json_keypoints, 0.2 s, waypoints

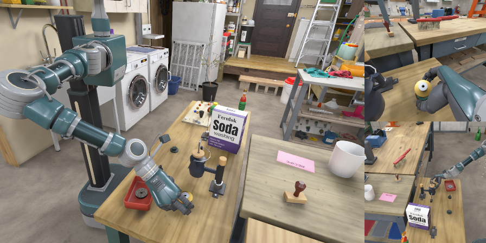R 508 -483 30, 49 33 -80, 57 -82 1, 53, tips 15 13 124, 24 81 125, 6 81 125, -10 40 66, -21 39 60. Camera 539 -923 558, -10 87 -49, 99 14 5
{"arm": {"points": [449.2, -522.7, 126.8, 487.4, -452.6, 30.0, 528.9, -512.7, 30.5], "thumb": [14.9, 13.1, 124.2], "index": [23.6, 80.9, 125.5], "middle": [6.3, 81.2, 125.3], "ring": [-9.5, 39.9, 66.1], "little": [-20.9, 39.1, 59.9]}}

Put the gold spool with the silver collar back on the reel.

{"arm": {"points": [449.6, -522.3, 127.8, 490.3, -456.4, 30.6, 526.9, -509.5, 31.3], "thumb": [14.9, 18.1, 124.2], "index": [23.6, 75.9, 125.5], "middle": [6.3, 76.2, 125.3], "ring": [-9.5, 39.9, 65.5], "little": [-20.7, 39.1, 60.0]}}
